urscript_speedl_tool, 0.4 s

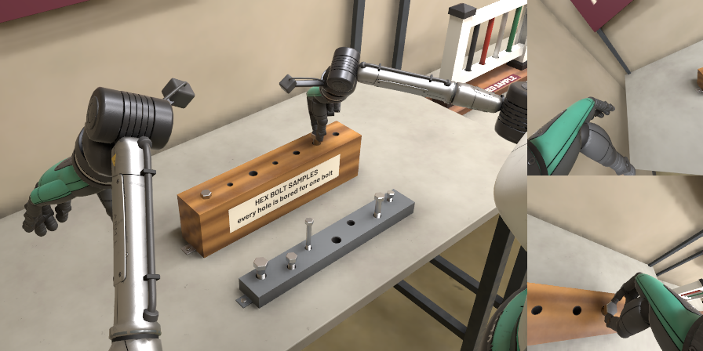R 106 695 1090, 1 100 -1, -20 1 98, 10, tips 16 28 124, 15 62 125, 7 45 63, -10 43 56, -22 42 50. L -212 483 539, 0 100 0, 88 0 -48, 96, tips 15 12 123, 21 -106 124, 4 -106 125, -13 -107 122, -28 -104 102. Base. Camera 837, -1 60 80, 100 1 0

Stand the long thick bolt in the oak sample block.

speedl(in_tool([0.000, 0.000, 0.025, 0.00, 0.00, -0.01]), a=5) # right
rq_move(225) # right
set_thumb([-0.002, -0.036, 0.010]) # right
set_index([-0.005, 0.036, 0.011]) # right
set_middle([0.000, 0.000, 0.000]) # right
set_ring([0.000, 0.000, 0.000]) # right
set_little([0.000, 0.000, 0.000]) # right
speedl(in_tool([0.000, 0.000, 0.000, 0.00, 0.00, 0.00]), a=5) # left
rq_move(0) # left
set_thumb([0.000, 0.000, 0.000]) # left
set_index([0.000, 0.000, 0.000]) # left
set_middle([0.000, 0.000, 0.000]) # left
set_ring([0.000, 0.000, 0.000]) # left
set_little([0.000, 0.000, 0.000]) # left
set_base([0.000, 0.000, 0.000])
